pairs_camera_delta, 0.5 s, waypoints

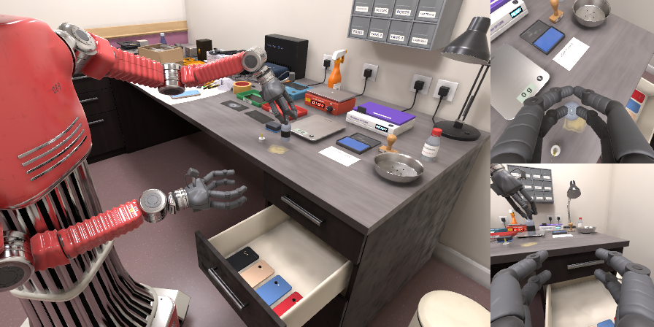R -27 65 891, 92 -21 34, 40 48 -78, 72, tips 18 -44 147, 18 44 147, -18 44 147, -18 -43 147. L 159 -163 1078, 55 78 30, -28 51 -82, 0, tips 18 8 146, 18 -5 146, -18 -13 147, -18 13 147. Camera 874, 0 -85 -52

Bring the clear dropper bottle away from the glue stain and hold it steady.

R: position x=+0 y=+0 z=+0 grip=+1 thumb thumb_x=+0 thumb_y=+0 thumb_z=+0 index index_x=+0 index_y=+0 index_z=+0 middle middle_x=+0 middle_y=+0 middle_z=+0 ring ring_x=+0 ring_y=+0 ring_z=+0 | L: position x=-51 y=+60 z=-101 rotation rx=-0.3 ry=+5.1 rz=+3.0 thumb thumb_x=+0 thumb_y=-3 thumb_z=+0 index index_x=+0 index_y=+3 index_z=-2 middle middle_x=+0 middle_y=+6 middle_z=-2 ring ring_x=+0 ring_y=-6 ring_z=-2
